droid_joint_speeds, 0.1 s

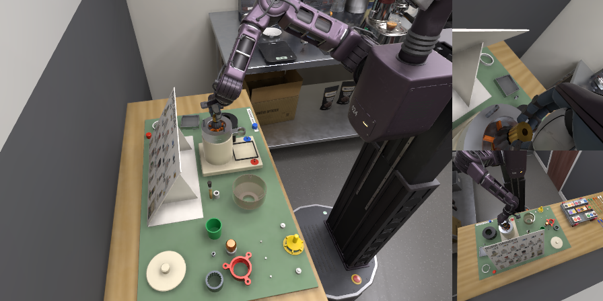R joints 120 23 -143 99 90 -78 143, 518 -213 1042, 1 0 -100, 21 -98 0, 20, tips 13 23 104, 21 54 106, 5 55 105, -8 35 48, -19 34 43. Torso joints 740. Base. Camera 595 539 1665, -10 -68 -73, -99 17 -2

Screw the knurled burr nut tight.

[0.21, 0.52, -0.10, 0.63, -1.07, 0.73, -1.17, 0.67, 0.000, 0.000, 0.000, 0.001, 0.010, 0.002, -0.001, 0.010, 0.003, 0.000, 0.000, 0.000, 0.000, 0.000, 0.000, 0.001, 0.000, 0.000, 0.00]
